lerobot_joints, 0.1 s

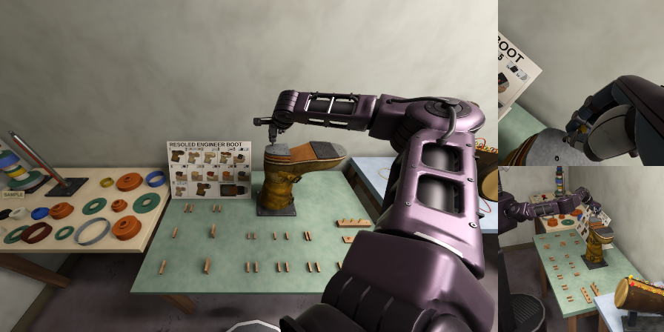R joints -47 114 47 102 66 -65 70, 534 -382 356, 7 -5 -100, 86 -50 9, 0, tips 13 36 103, 19 44 104, 5 43 104, -8 36 47, -19 35 43. Torso joints 632. Base. Camera 124 -45 682, 66 -38 -65, -50 -87 0
{"j1.pos": -47.3, "j2.pos": 114.1, "j3.pos": 46.7, "j4.pos": 102.0, "j5.pos": 65.6, "j6.pos": -65.1, "j7.pos": 70.0, "grip.pos": 0, "thumb_x.pos": 13.0, "thumb_y.pos": 36.3, "thumb_z.pos": 102.7, "index_x.pos": 19.3, "index_y.pos": 43.7, "index_z.pos": 104.3, "middle_x.pos": 5.3, "middle_y.pos": 42.8, "middle_z.pos": 103.6, "ring_x.pos": -8.2, "ring_y.pos": 36.5, "ring_z.pos": 46.8, "little_x.pos": -18.6, "little_y.pos": 34.5, "little_z.pos": 43.1, "t1.pos": 632.4, "forward.pos": 0.0, "left.pos": 0.0, "turn_left.pos": 0.0}

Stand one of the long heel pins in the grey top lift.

{"j1.pos": -47.1, "j2.pos": 114.1, "j3.pos": 46.7, "j4.pos": 102.0, "j5.pos": 65.7, "j6.pos": -65.2, "j7.pos": 69.9, "grip.pos": 0, "thumb_x.pos": 13.0, "thumb_y.pos": 34.8, "thumb_z.pos": 103.2, "index_x.pos": 19.3, "index_y.pos": 43.7, "index_z.pos": 105.3, "middle_x.pos": 5.3, "middle_y.pos": 43.3, "middle_z.pos": 104.6, "ring_x.pos": -8.2, "ring_y.pos": 35.5, "ring_z.pos": 48.8, "little_x.pos": -17.6, "little_y.pos": 34.5, "little_z.pos": 44.6, "t1.pos": 632.4, "forward.pos": 0.0, "left.pos": 0.0, "turn_left.pos": 0.0}
